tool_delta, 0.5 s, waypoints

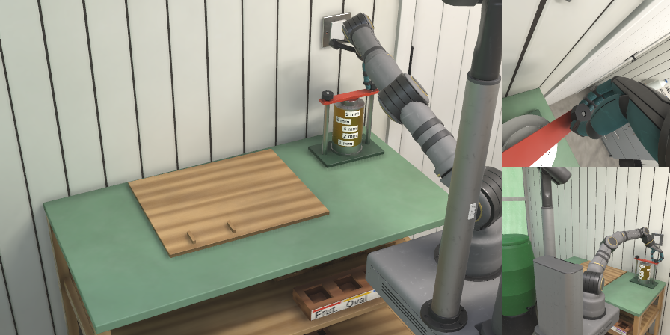R 318 901 1861, -1 100 0, 68 1 73, 24, tips 13 20 104, 17 56 105, 4 56 105. Base. Camera 1096, 0 53 85, 100 1 0

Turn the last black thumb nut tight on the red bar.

R500499499499500520485t502514496i500490497m500496499 B500500500
